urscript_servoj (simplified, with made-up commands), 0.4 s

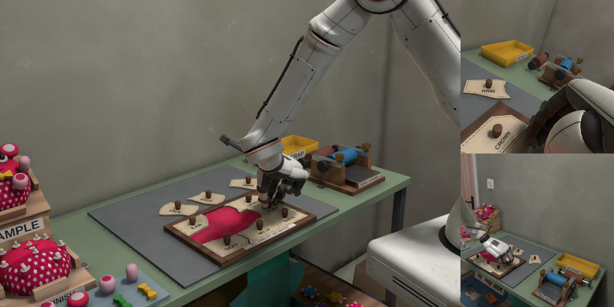R joints -33 31 118 -85 58 148, 598 144 851, 32 1 -95, 37 -92 11, 12, tips 21 47 177, 33 80 179, 9 80 178, -14 61 80, -31 59 72. Torso joints 536. Camera -414 760 1416, 84 -42 -34, -46 -89 -4
servoj([-0.5823, 0.5453, 2.0536, -1.4873, 1.0199, 2.5744])
rq_move(233)
set_thumb([0.021, 0.047, 0.177])
set_index([0.033, 0.080, 0.179])
set_middle([0.009, 0.080, 0.178])
set_ring([-0.014, 0.061, 0.080])
set_little([-0.031, 0.059, 0.072])
set_torso([0.536])

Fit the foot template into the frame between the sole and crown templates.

servoj([-0.5841, 0.5117, 2.0509, -1.4641, 1.0373, 2.5258])
rq_move(193)
set_thumb([0.021, 0.038, 0.177])
set_index([0.033, 0.093, 0.178])
set_middle([0.009, 0.092, 0.178])
set_ring([-0.014, 0.058, 0.090])
set_little([-0.031, 0.058, 0.079])
